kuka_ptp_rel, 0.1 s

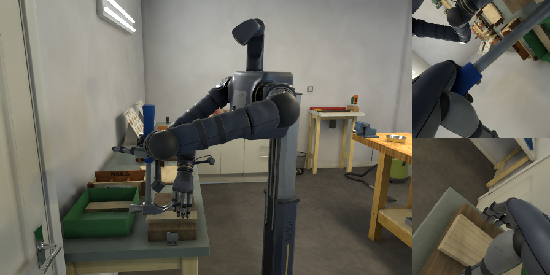R joints 52 11 -89 98 38 -54 15, 396 141 43, 9 -3 -100, 27 96 0, 88, tips 15 -5 125, 21 98 125, 4 98 125, -12 99 122, -28 99 105. L joints 93 63 -108 72 -3 73 -19, 600 279 328, 68 -73 -9, 72 65 25, 67, tips 15 12 123, 15 -95 126, 6 -44 74, -10 -38 69, -22 -35 65. Torso joints 902. Base. Camera 679 1194 568, -32 -92 -22, -94 33 0

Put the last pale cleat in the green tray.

R: PTP_REL {A1 -0.80, A2 -0.37, A3 -0.16, A4 -1.17, A5 -0.95, A6 0.66, A7 0.25}
R: GRIP(87.7)
L: GRIP(67.8)
